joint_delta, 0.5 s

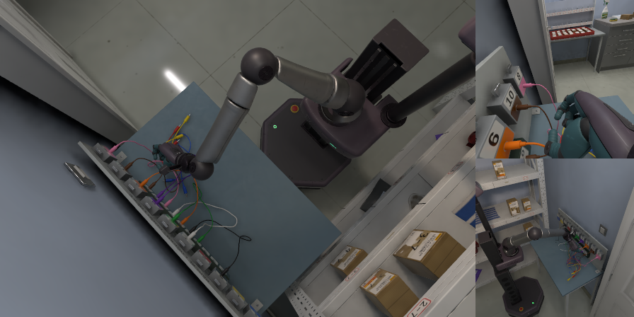R joints 47 57 50 85 77 -65 -13, 658 -288 227, 63 -17 -76, -34 -94 -8, 9, tips 17 30 107, 18 64 108, 6 44 72, -10 39 63, -21 38 57. Torso joints 747. Base. Camera 570 37 1497, -10 -11 -99, -74 68 0

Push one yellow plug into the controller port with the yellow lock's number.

R443551385560421239996499t500500500i500500500m500500502r500501503l500501502
